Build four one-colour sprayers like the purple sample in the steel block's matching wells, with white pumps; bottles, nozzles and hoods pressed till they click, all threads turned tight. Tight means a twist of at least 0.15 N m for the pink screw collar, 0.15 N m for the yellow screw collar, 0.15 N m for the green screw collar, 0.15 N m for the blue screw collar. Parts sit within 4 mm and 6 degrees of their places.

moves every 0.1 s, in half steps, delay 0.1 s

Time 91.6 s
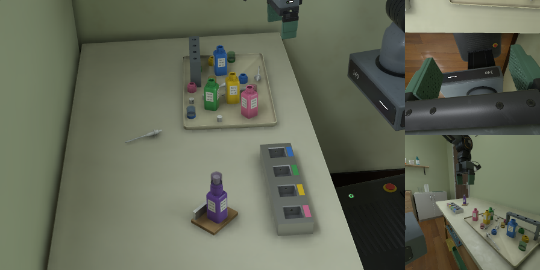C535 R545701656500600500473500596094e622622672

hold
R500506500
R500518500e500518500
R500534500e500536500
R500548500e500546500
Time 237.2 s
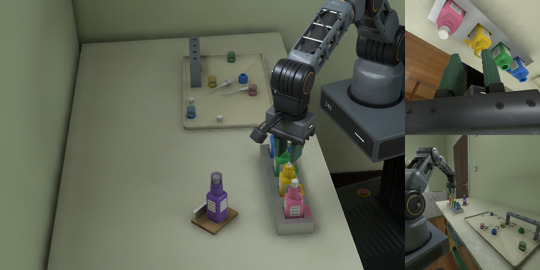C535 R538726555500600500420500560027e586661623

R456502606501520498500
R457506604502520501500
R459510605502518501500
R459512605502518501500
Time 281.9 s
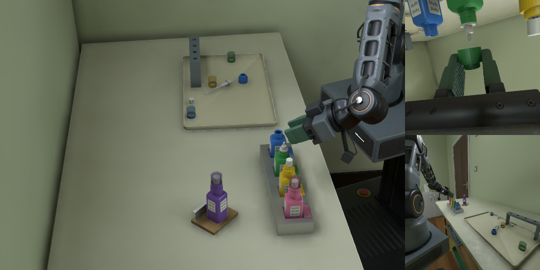C535 R544730578420554527468500405027e604651629

R507498498
hold
hold
R489502503
R479502507
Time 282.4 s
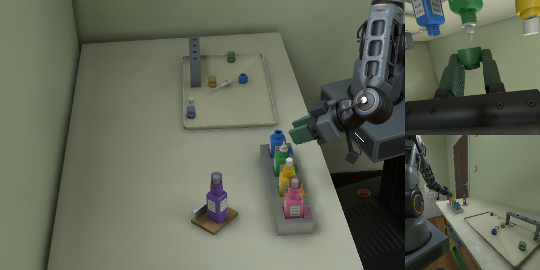C535 R545729578420554527468500405027e604651629

R475502508
R476504506499500502500
R476506506
R478508506
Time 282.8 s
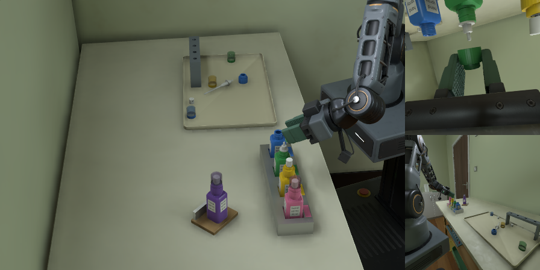C535 R541730579420554527468500405027e603652629

R486518505
R493528502
R498530501
R499526502
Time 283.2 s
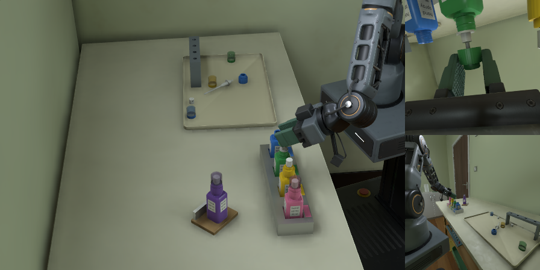C535 R537734580420553527468500405027e601653627

R500518500
R501512498
R500508500
R500506500
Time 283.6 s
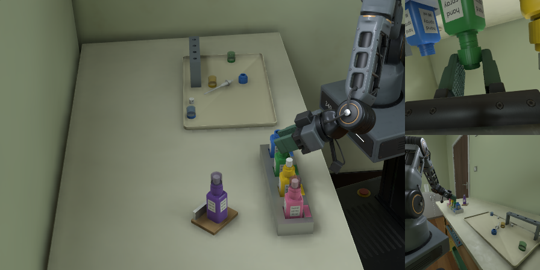C535 R537738580420553527468500405027e600654625

hold
hold
hold
R500504500
R500506500500500500510
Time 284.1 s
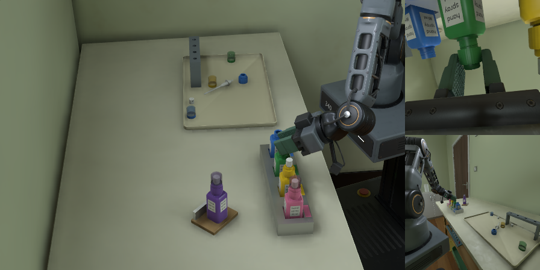C535 R537739580420553527468500405027e600655624

R500506500
hold
hold
hold
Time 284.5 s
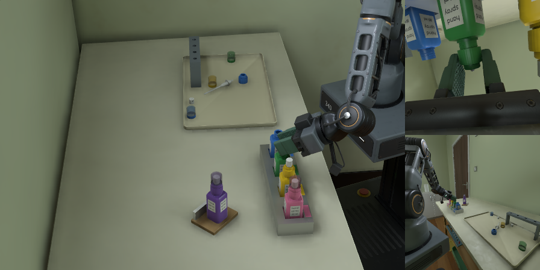C535 R537739580420553527468500405027e600655624

hold
hold
hold
R509492496498500493500
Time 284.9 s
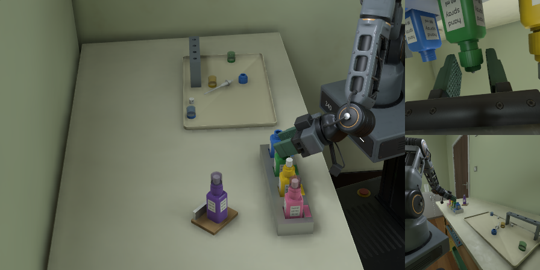C535 R537740580420553527468500405037e600655624

R521484493496500484500
R520480495490500468500
R509482498486500453500
R498486501483500443500
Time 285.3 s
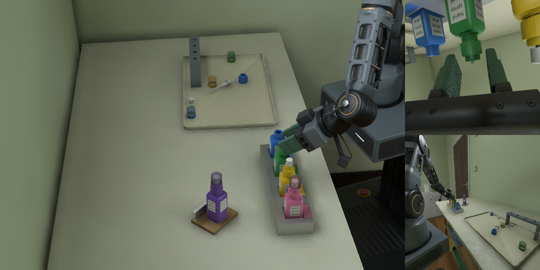C535 R541737579430567524468500405037e601652628

R491494502481500441500
R489506503481500441500
R491516504483500443500
R498524501483500443500
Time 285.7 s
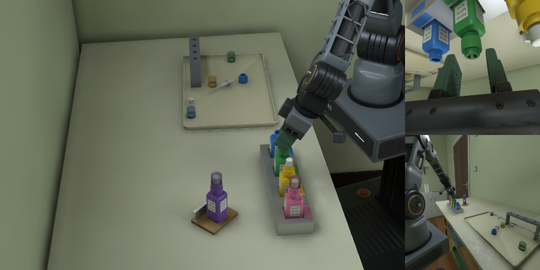C535 R539736579464592512468500405037e597649636

R504528499484500446500
R506526500487500457500
R505524497491500473500
R502514499495500486500
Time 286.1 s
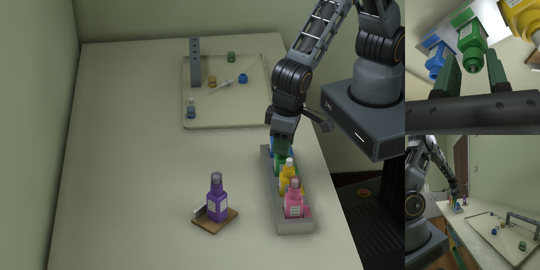C535 R539742579496600501468500405037e590652635

hold
R502500501
hold
hold
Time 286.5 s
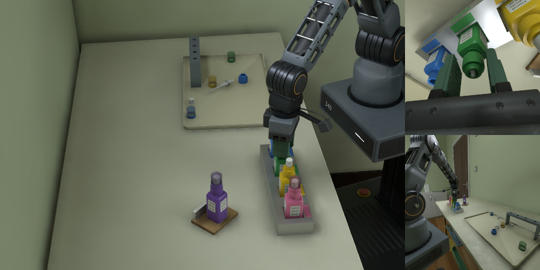C535 R540743579500600500468500405037e588653635

hold
R500500500500524500500
R500500500500546500500
R499500502500556500500
R499500502500554500500
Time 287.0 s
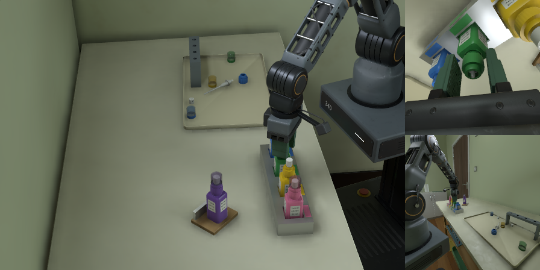C535 R540743579500600500453500412037e588653635

R500500500500536500500
hold
hold
R500500500500498500483
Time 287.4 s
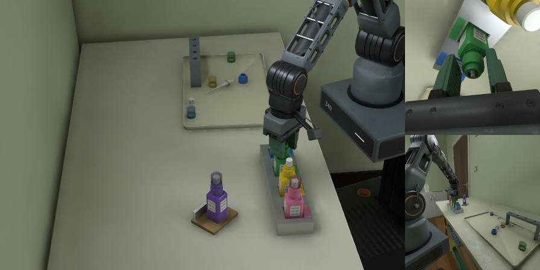C535 R540743579500600500432500427037e588653635

hold
hold
hold
hold
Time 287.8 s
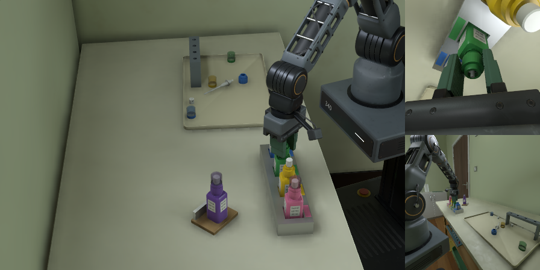C535 R540743579500600500432500427028e588653635

hold
R501500502500508500492
R501500502500546500500
R501500502500586500500
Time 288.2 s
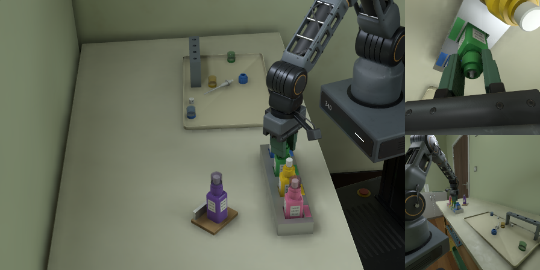C535 R540743579500600500428500430027e588653635

R501500502500606500500
R499500502500612500500
R499500502500612500500
R499500502502612501500
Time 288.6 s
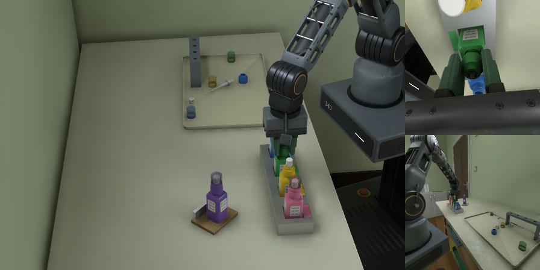C535 R540743579500600500400500499027e588652635

R499500502502612501500
R499500502500612500500
R499500502500612500500
R499500502502612501500
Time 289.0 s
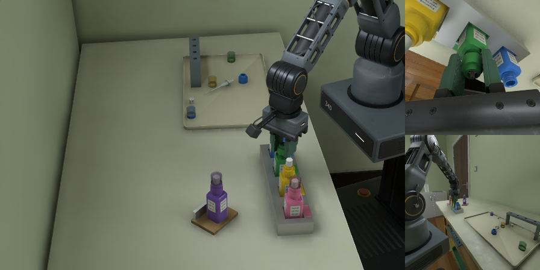C535 R540743579500600499431501572027e588653635

R499500502502610501500
R499500502502610501500
R499500502502612501500
R499500504502612501500
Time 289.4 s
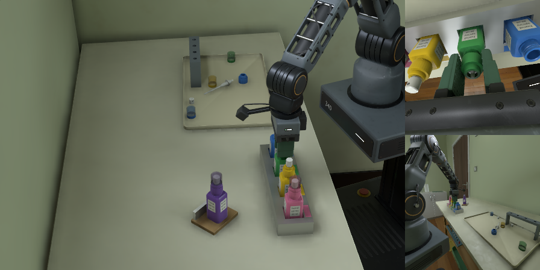C535 R540743579500600500504500600027e588653635

R499500504502612501500
R499500504500612500500
R499500504502612501500
R499500504502612501500
